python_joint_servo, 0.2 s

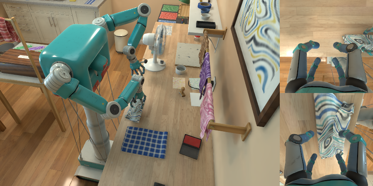R joints 47 2 -63 81 42 -96 -60, 348 41 985, 0 0 -100, -71 70 0, 81, tips 0 -47 123, 47 0 123, 0 47 124, -47 0 123. L joints 93 58 -126 143 -144 62 78, 315 241 1080, 35 1 -94, 68 -69 24, 50, tips 0 32 123, 32 0 123, 0 -31 123, -32 0 123. Torso joints 679. Base. Camera 582 -909 2011, -16 71 -69, 98 22 -1
right.servo_j([0.812, 0.029, -1.096, 1.421, 0.734, -1.680, -1.039])
right.gripper.move(0.081)
right.move_thumb(0.000, -0.047, 0.123)
right.move_index(0.047, 0.000, 0.123)
right.move_middle(0.000, 0.047, 0.124)
right.move_ring(-0.047, 0.000, 0.123)
left.servo_j([1.626, 1.005, -2.192, 2.501, -2.519, 1.080, 1.364])
left.gripper.move(0.050)
left.move_thumb(0.000, 0.032, 0.123)
left.move_index(0.032, 0.000, 0.123)
left.move_middle(0.000, -0.031, 0.123)
left.move_ring(-0.032, 0.000, 0.123)
torso.move(0.679)
base.move(0.000, 0.000, 0.000)

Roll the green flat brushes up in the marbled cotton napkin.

right.servo_j([0.809, 0.030, -1.099, 1.413, 0.730, -1.671, -1.043])
right.gripper.move(0.099)
right.move_thumb(0.000, -0.058, 0.123)
right.move_index(0.058, 0.000, 0.123)
right.move_middle(0.000, 0.058, 0.124)
right.move_ring(-0.058, 0.000, 0.123)
left.servo_j([1.625, 1.003, -2.192, 2.500, -2.519, 1.082, 1.366])
left.move_middle(0.000, -0.032, 0.123)
